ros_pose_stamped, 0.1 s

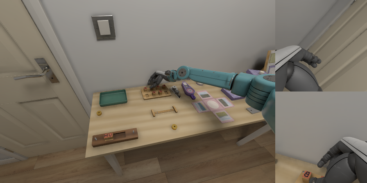R 655 -195 58, 0 64 -76, 100 0 0, 16, tips 15 26 124, 15 69 126, 6 44 74. L 376 425 544, 99 -7 -10, -6 -99 10, 96, tips 15 12 123, 21 -106 124, 4 -106 125. Base. Head -11 44. Camera 165 -16 503, 70 -14 -70, -20 -98 0
right_pose: {position: {x: 0.6553, y: -0.1950, z: 0.0584}, orientation: {x: -0.663, y: -0.665, z: -0.244, w: 0.242}}
right_gripper: {position: 0.0156}
right_thumb: {thumb_x: 0.0147, thumb_y: 0.0256, thumb_z: 0.1240}
right_index: {index_x: 0.0152, index_y: 0.0686, index_z: 0.1256}
right_middle: {middle_x: 0.0058, middle_y: 0.0438, middle_z: 0.0744}
left_pose: {position: {x: 0.3761, y: 0.4250, z: 0.5442}, orientation: {x: 0.741, y: 0.013, z: 0.669, w: 0.057}}
left_gripper: {position: 0.0960}
left_thumb: {thumb_x: 0.0151, thumb_y: 0.0119, thumb_z: 0.1231}
left_index: {index_x: 0.0212, index_y: -0.1056, index_z: 0.1243}
left_middle: {middle_x: 0.0041, middle_y: -0.1062, middle_z: 0.1253}
base: {forward: 0.0000, left: 0.0000, turn_left: 0.000}
head: {pan: -0.196, tilt: 0.776}

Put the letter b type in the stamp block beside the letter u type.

right_pose: {position: {x: 0.6554, y: -0.1789, z: 0.0463}, orientation: {x: -0.662, y: -0.669, z: -0.239, w: 0.241}}
right_gripper: {position: 0.0154}
right_thumb: {thumb_x: 0.0149, thumb_y: 0.0254, thumb_z: 0.1240}
right_index: {index_x: 0.0151, index_y: 0.0686, index_z: 0.1255}
right_middle: {middle_x: 0.0057, middle_y: 0.0440, middle_z: 0.0746}
left_pose: {position: {x: 0.3763, y: 0.4252, z: 0.5440}, orientation: {x: 0.741, y: 0.013, z: 0.669, w: 0.057}}
base: {forward: 0.0000, left: -0.0001, turn_left: 0.000}
head: {pan: -0.195, tilt: 0.776}
